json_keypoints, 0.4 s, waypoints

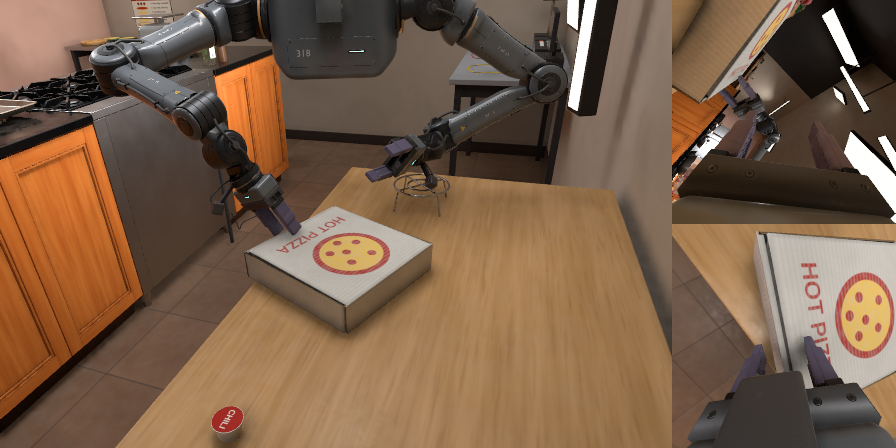R 449 -83 71, -5 49 -87, 58 72 37, 56. L 319 124 165, 82 -56 12, 24 52 82, 74. Base. Camera 1333 128 563, -87 -10 -48, -9 100 -5
{"right": {"points": [455.0, -141.8, 175.5, 427.3, -110.8, 56.6, 471.3, -55.6, 85.2]}, "left": {"points": [220.5, 191.6, 150.8, 330.2, 148.8, 203.1, 307.7, 100.0, 126.3]}, "base": [0.0, 0.0, 0.000]}

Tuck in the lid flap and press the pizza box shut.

{"right": {"points": [453.4, -143.9, 166.1, 425.8, -112.7, 47.3, 469.8, -57.7, 75.9]}, "left": {"points": [220.3, 191.9, 150.6, 329.9, 148.9, 202.9, 307.5, 100.3, 125.9]}, "base": [0.4, 0.1, 0.000]}
